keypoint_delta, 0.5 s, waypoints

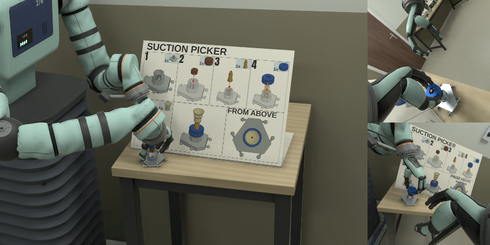R -111 732 1292, -32 91 28, 66 0 75, 46, tips 13 10 105, 20 69 106, 5 68 105. L -120 765 1412, 0 100 0, -74 0 67, 27, tips 14 -19 104, 20 -58 105, 6 -58 105. Base. Camera 827, -2 45 89, 100 5 0

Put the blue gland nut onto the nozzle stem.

R500500500497500497503500503t500500500i501500500m500500500 L500506500510501490488501510t500484496i499508498m500509497 B500500500
